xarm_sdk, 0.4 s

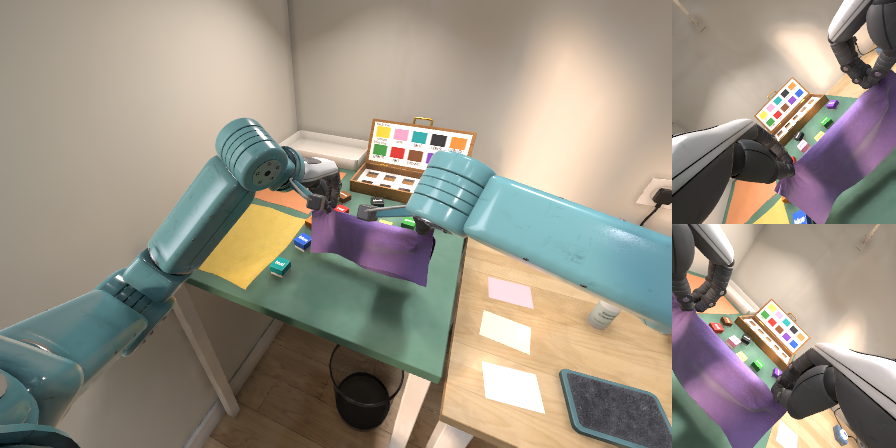R 585 130 143, 25 5 -97, 95 21 25, 0, tips 17 48 120, 22 53 125, 5 52 124. L 557 309 141, 25 1 -97, -97 -4 -25, 0, tips 16 -49 124, 20 -63 125, 4 -57 125. Base. Head 32 37. Camera 163 45 465, 68 42 -61, 52 -85 0
right.set_servo_cartesian([585.0, 130.3, 142.8, 165.3, 0.2, 102.3])
right.set_gripper_position(0)
right.move_thumb(16.7, 48.0, 120.2)
right.move_index(22.2, 53.2, 125.0)
right.move_middle(4.5, 51.7, 123.6)
left.set_servo_cartesian([556.9, 308.6, 141.4, -165.8, 0.1, -87.6])
left.set_gripper_position(0)
left.move_thumb(15.8, -49.4, 123.5)
left.move_index(20.0, -63.2, 125.1)
left.move_middle(4.1, -57.2, 124.9)
base.move(0.0, 0.0, 0.0)
head.move(31.6, 37.3)

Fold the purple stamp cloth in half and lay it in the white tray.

right.set_servo_cartesian([590.8, 129.8, 165.9, 161.8, 0.4, 102.6])
right.move_thumb(18.8, 66.3, 110.3)
right.move_index(19.2, 33.7, 115.3)
right.move_middle(4.5, 45.1, 119.4)
left.set_servo_cartesian([562.1, 309.9, 166.4, -162.1, -0.2, -87.6])
left.move_thumb(18.9, -77.5, 108.4)
left.move_index(20.0, -43.4, 117.8)
left.move_middle(4.7, -46.9, 120.1)
